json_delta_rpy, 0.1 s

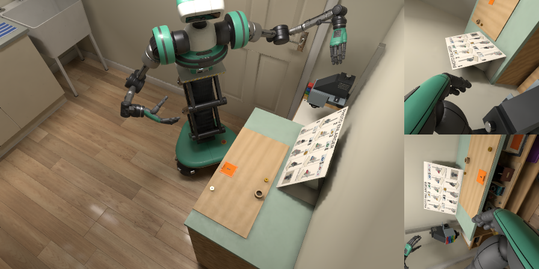R 346 -250 1103, -22 96 16, 71 27 -65, 96, tips 15 -12 123, 21 106 124, 4 106 125, -13 107 122, -28 104 102. L 323 666 1160, 36 32 -88, -68 73 -1, 96, tips 15 12 123, 21 -106 124, 4 -106 125, -13 -106 122, -28 -105 102. Base. Camera 1231 -314 2064, -57 14 -81, 29 96 -4

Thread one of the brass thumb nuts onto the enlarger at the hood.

{"right": {"position": {"x": -0.2, "y": 0.3, "z": 0.2}}, "base": {"forward": 0.4, "left": -0.8, "turn_left": 0.0}}
